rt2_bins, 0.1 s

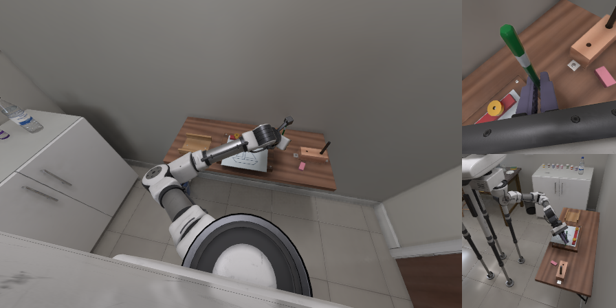R 757 -121 115, 64 -42 -65, -55 -84 0, 6. Base. Camera 244 14 626, 60 11 -79, 18 -98 0

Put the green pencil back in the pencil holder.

0 130 112 129 128 129 132 255 128 128 128
